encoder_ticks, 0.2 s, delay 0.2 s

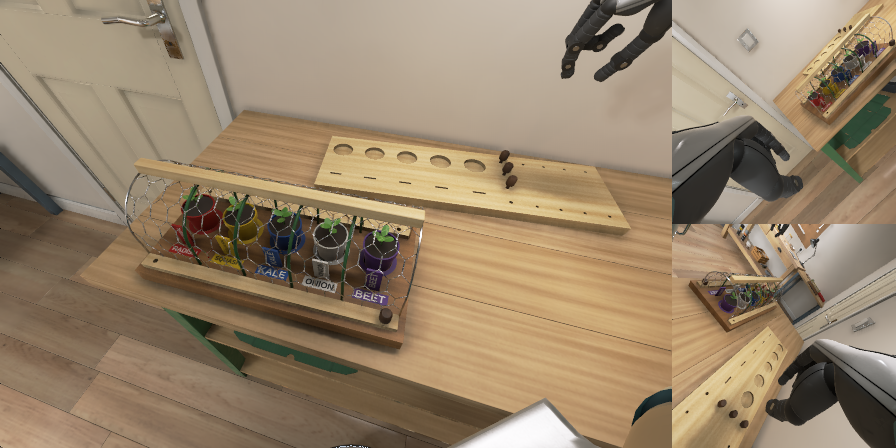R joints 146 84 -99 85 117 -92 -52, 467 -485 238, 15 -9 -98, 53 85 0, 15, tips 15 26 124, 15 67 125, 6 44 74. L joints 117 84 -66 107 111 -88 -11, 448 382 238, 0 0 -100, -77 64 0, 15, tips 15 -25 124, 15 -68 125, 6 -43 74. Torso joints 173. Base. Head -20 50. Camera 201 -26 400, 60 -22 -77, -34 -94 0
3708,3005,922,3014,3376,998,1451,15,15,26,124,15,67,125,6,44,74,3377,3009,1302,3267,3312,1048,1925,15,15,-25,124,15,-68,125,6,-43,74,173,0,0,2048,1820,2618

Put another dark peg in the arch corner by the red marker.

3673,3038,911,3056,3371,1043,1440,15,15,26,125,15,68,125,6,44,75,3377,3009,1302,3267,3312,1048,1925,16,16,-26,124,16,-68,126,6,-43,74,173,0,0,2048,1821,2617
